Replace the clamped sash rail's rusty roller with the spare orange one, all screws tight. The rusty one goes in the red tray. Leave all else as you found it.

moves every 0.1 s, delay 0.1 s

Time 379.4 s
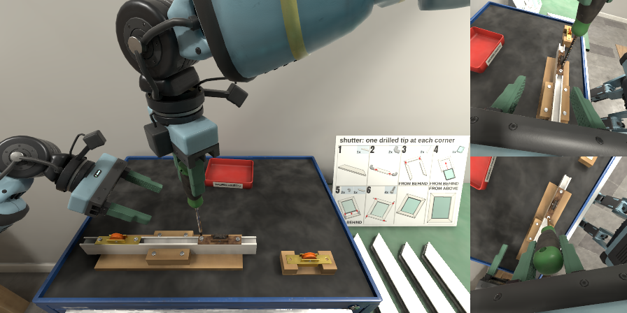C539 R483567311500600500563500422033e551493279 L461588318583556500500500400070e373586261 E500538

R500501499
R500507499
R500511499499496500500
R500508499499475500500
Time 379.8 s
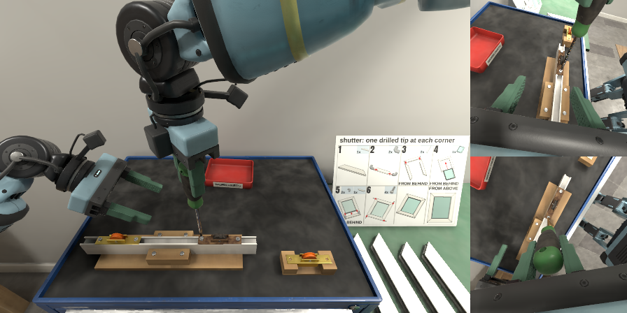C539 R483568311500600500562500422033e551493279 L461588318583556500500500400070e373586261 E500538

R500503499500453500500
R500502500499443500500e509516516
R500502500499440500500
R500502500499441501500
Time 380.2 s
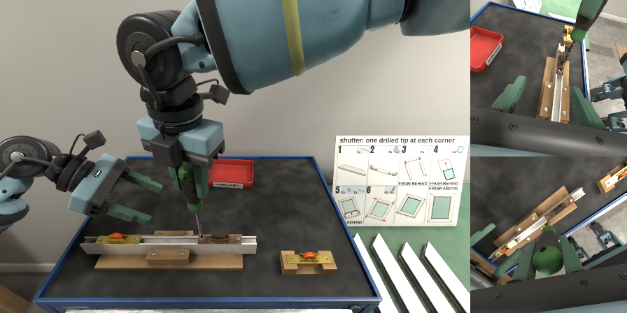C539 R483569311501600500595499470033e553498285 L461589318583556500500500400070e373586261 E500538

R501502500499441501500
R500502500499440501500e506517513
R500502500499440500500
R500502500499440500500
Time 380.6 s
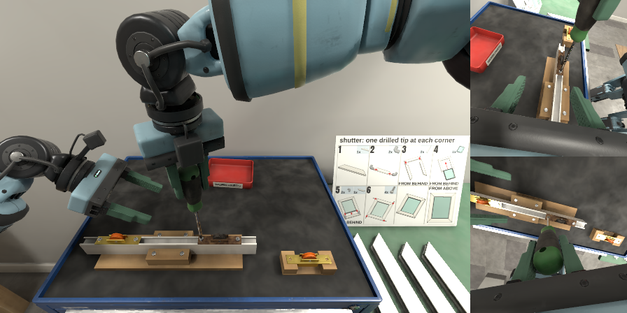C539 R483569311501600500583499555033e556505290 L461588318583556500500500400070e372586261 E500538

R500502501498441501500
R500502501498440501500e504517510
R500502500499440501500
R500502499499440501500
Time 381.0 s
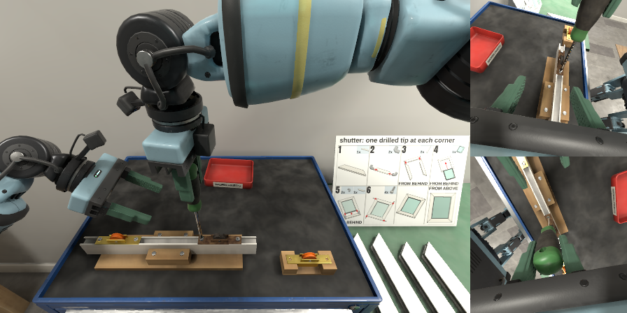C539 R483569311501600500509499600033e558512295 L461589318583556500500500400070e373586261 E500538

R499502500499440501500
R499502500499440501500e502515507
R499502500499440501500
R500502500499441501500
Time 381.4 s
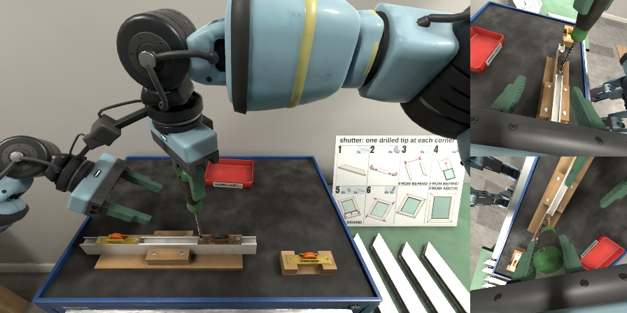C539 R483569311501600501427499569033e559518298 L461588318583556500500500400070e373586261 E500538

R500502500498440501500
R499502500499440500500e500512504
R499502499499441500500
R499502499499440500500
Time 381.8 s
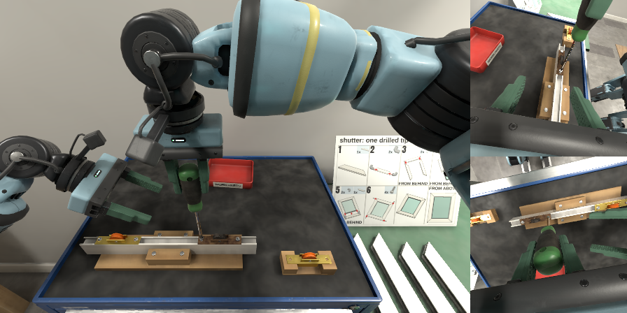C539 R483569311500600501401500486033e559524300 L461589318583556500500500400070e373586261 E500538

R500501500499444500500
R500498500499465500500
R500494500499492500500
R500492500499523500500
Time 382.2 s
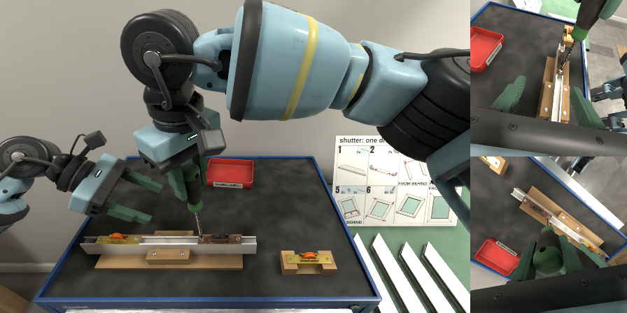C539 R483569311500600501436500423033e559528301 L461589318583556500500500400070e373586261 E500538

R500493500500547500500e502486496
R500497500500557500500e502484495
R500499500500559500500
R500499500501558500500
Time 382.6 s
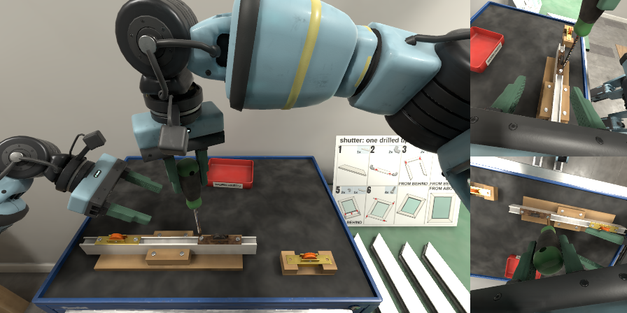C539 R483566311500600500405500470033e559523300 L461588318583556500500500400070e373586261 E500538

R501500500500559500500
R501500500500559500500
R500499500500559500500e499484493
R500500500500559500500
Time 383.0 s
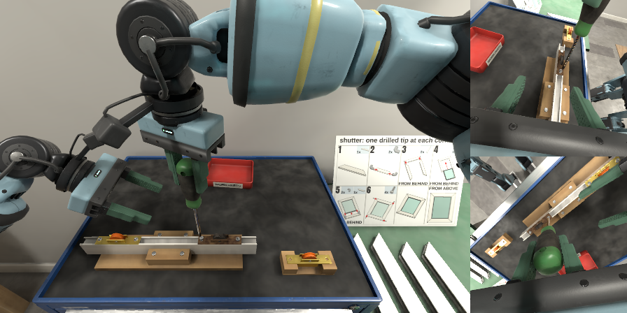C539 R483566311500600500417500556033e559518298 L461588318583556500500500400070e373586261 E500538

R500500500501559499500
R500500500500559499500
R500499500500559500500e498484491
R500500500501558500500
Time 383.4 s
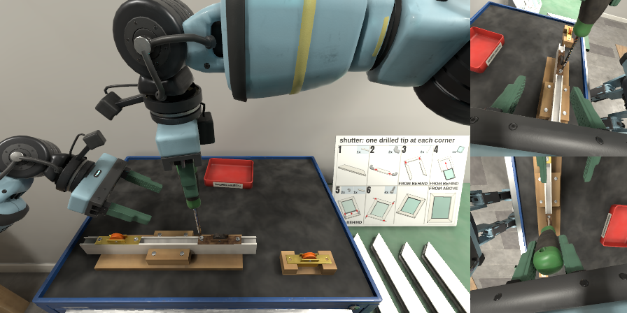C539 R483566311501600500492500600033e558512295 L461588318583556500500500400070e373586261 E500538

R500500500501559500500
R500500499500559500500
R500499500500559500500e494483488
R500499500500559499500
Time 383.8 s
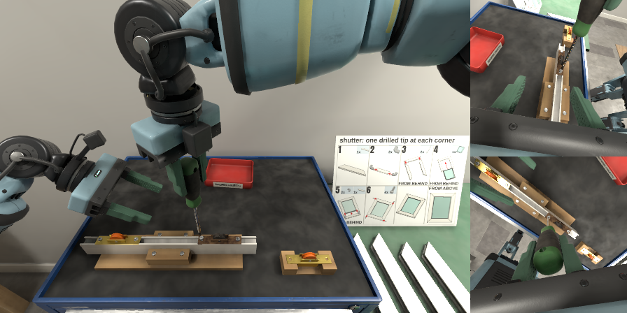C539 R483566311500600500573500569033e557505291 L461588318583556500500500400070e373586261 E500538

R500499500500559499500
R500500500500559500500
R500500500501558500500e491482483 Le500500501
R500500500500558499500
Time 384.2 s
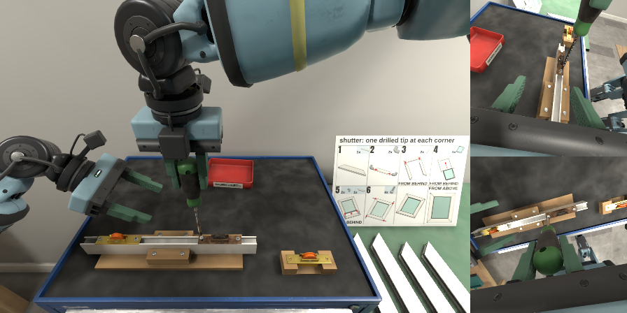C539 R483566311500600499599500485033e554498285 L461589318583556500500500400070e373586261 E500538

R500499500500555499500
R500499500500534500500
R501500500500512500500
hold
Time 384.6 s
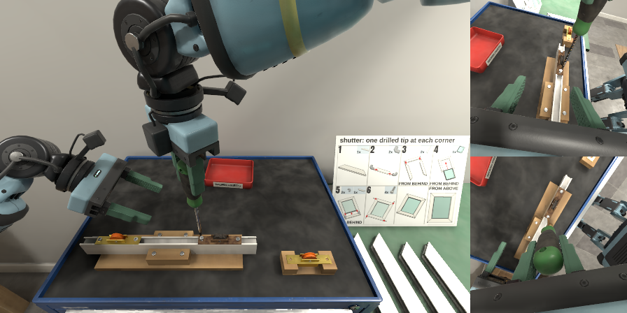C539 R483566311500600499564500423033e550492278 L461588318583556500500500400070e373586261 E500538

R500500500
hold
hold
hold
R499500500
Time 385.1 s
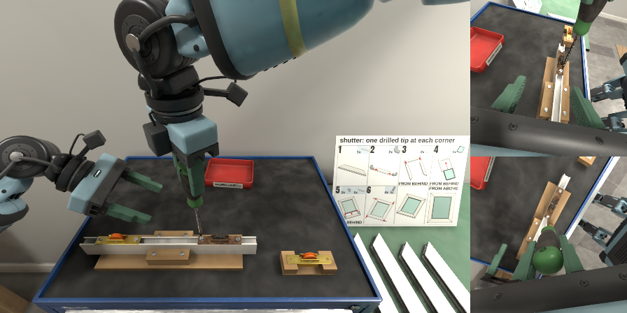C539 R483566311500600499562499422033e550492278 L461588318583556500500500400070e373586261 E500538

hold
hold
hold
R501506500
R501511501500496500500
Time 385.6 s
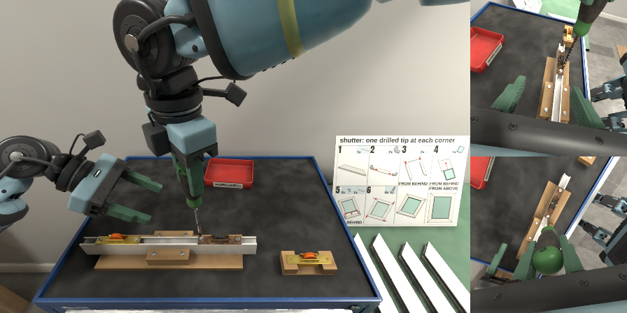C539 R483566310500600499562499422033e550492278 L461588318583556500500500400070e373586261 E500538

R501509501500475500500
R500503500500453500500
R500502500499443500500
R501502501499440501500e509515517
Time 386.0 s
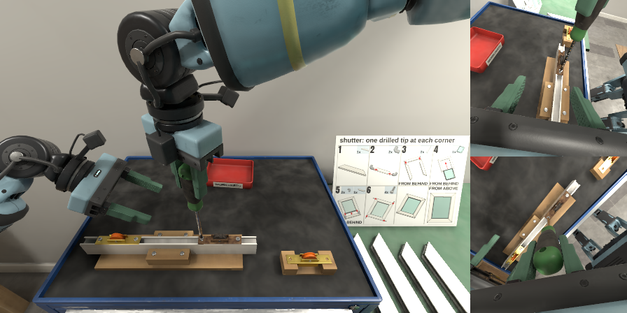C539 R483569311500600500586500449033e552496282 L461588318583556500500500400070e373586261 E500538

R501502500499441501500
R500502500500440501500
R500502500500440501500
R500502501499441501500
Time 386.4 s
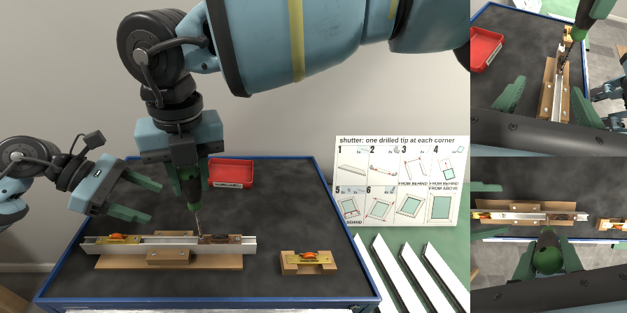C539 R483569311501600500593499536033e555503289 L461588318583556500500500400070e373586261 E500538

R500502501499441501500e505516511
R500502500499440501500
R500502500500440501500
R500502500500440501500
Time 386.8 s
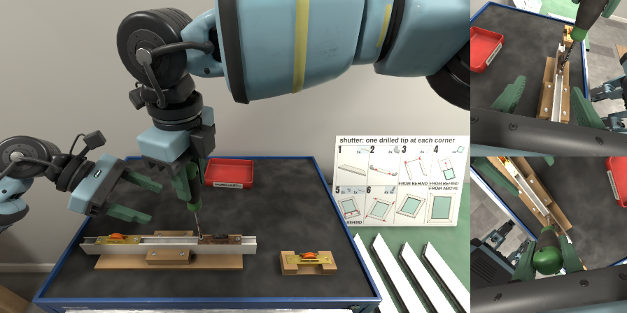C539 R483569311501600500531500595033e558509293 L461588318583556500500500400070e373586261 E500538

R499502501499440501500e503515508
R499502501499440501500
R499502500499440501500
R499502500499441501500
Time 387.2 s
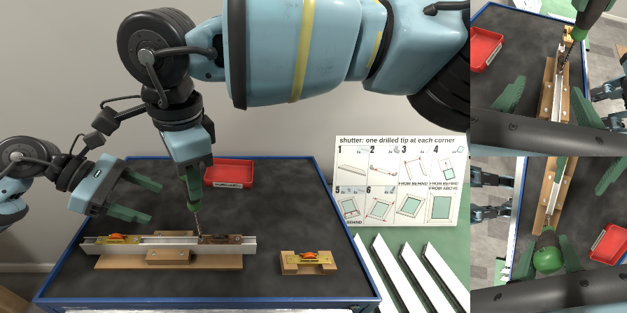C539 R483569311501600501444500583033e558516297 L461588318583556500500500400070e372586261 E500538

R500502500499441501500
R500502500499440501500e502513505
R500502500499440501500
R499502500499440501500
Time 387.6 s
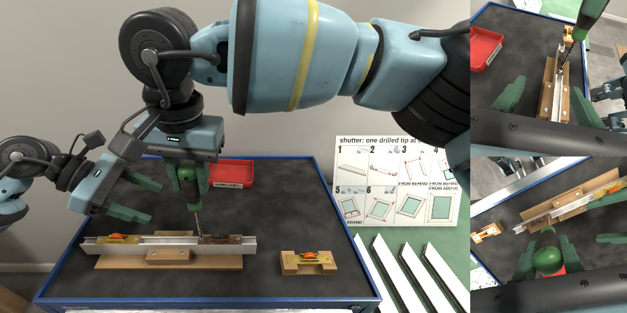C539 R483569311500600501400500509033e559522299 L461588318583556500500500400070e372586261 E500538

R499502500499440500500
R499501500499444500500
R500498500499465501500e500503501
R500493500499492501500
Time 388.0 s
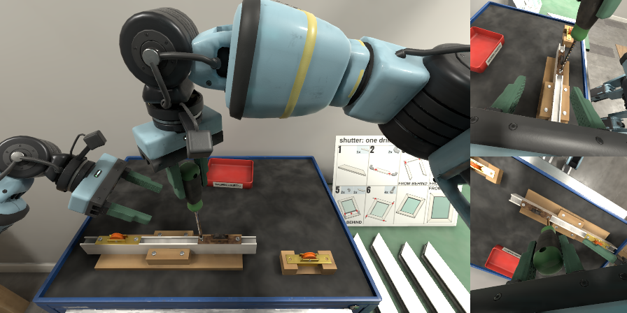C539 R483569311500600500430500429033e558527301 L461589318583556500500500400070e373586261 E500538

R500491499500523500500
R500494500501547499500
R500497500500556500500
R500499500500559500500
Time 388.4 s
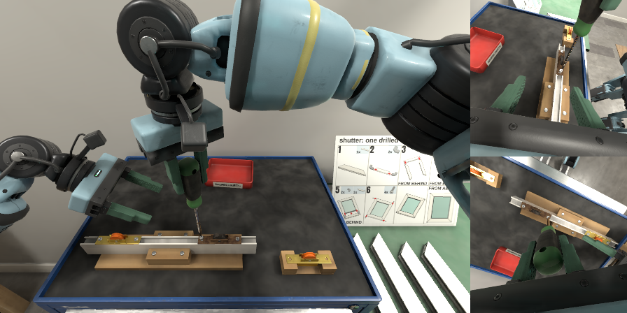C539 R483566311500600500414500450033e558524300 L461589318583556500500500400070e373586261 E500538

R501500501500559500500e501485495
R500500500500559500500
R500499500500559500500
R500499499501559499500
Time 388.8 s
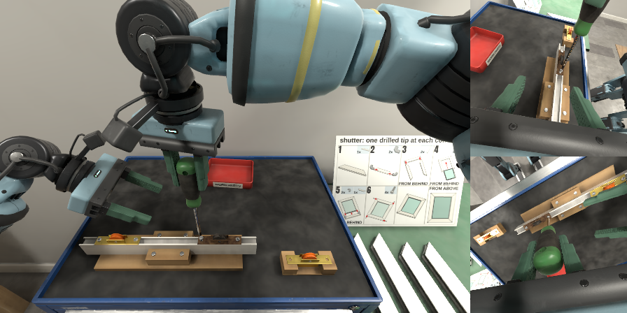C539 R483566311500600500407500536033e559518298 L461588318583556500500500400070e373586261 E500538

R500500500501559499500
R500500500500559500500e499485492
R500500500500559500500
R500499500501559500500
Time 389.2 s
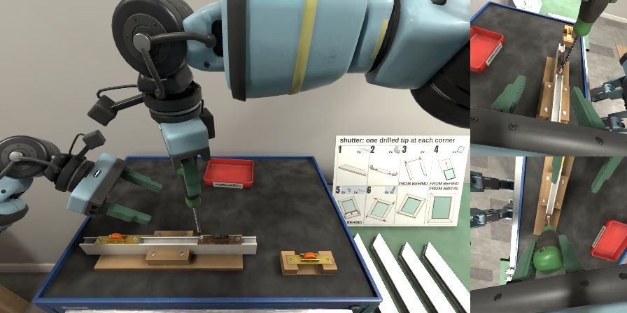C539 R483566311500600500470500595033e558513295 L461588318583556500500500400070e373586261 E500538

R501501500501559500500
R501500500500559500500e495482489
R500499500500559500500
R499499500500559499500
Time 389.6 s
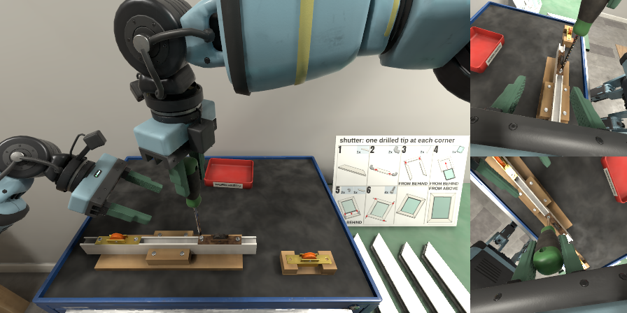C539 R483566311500600500556500583033e557505291 L461588318583556500500500400070e372586261 E500538

R500499500500559499500
R500500500501558500500
R500500500501559500500
R500500500500560499500e490483483
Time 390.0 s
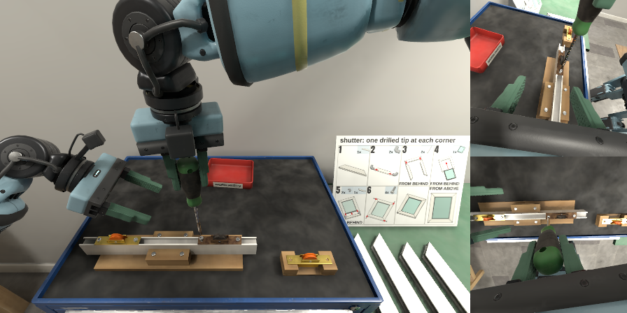C539 R483566310500600500600500509033e555499285 L461588318583556500500500400070e372586261 E500538

R500500500500559499500
R500499500501554500500
R500501500500533500500
R500499500500512500500
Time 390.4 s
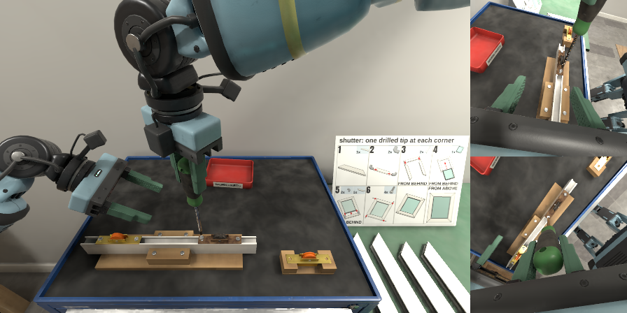C539 R483566311500600500570500429033e550492279 L461589318583556500500500400070e373586261 E500538

hold
hold
R500506500
R500512500500496500500
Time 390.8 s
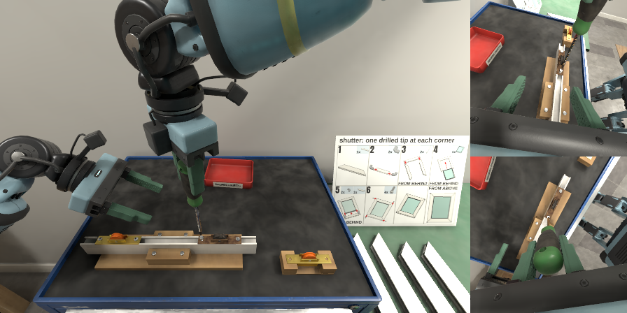C539 R483566311500600499562500422033e550492278 L461589318583556500500500400070e373586261 E500538

R500510500500475500500
R500504500499452500500
R501503500499442501500e510516518
R501503500499441501500
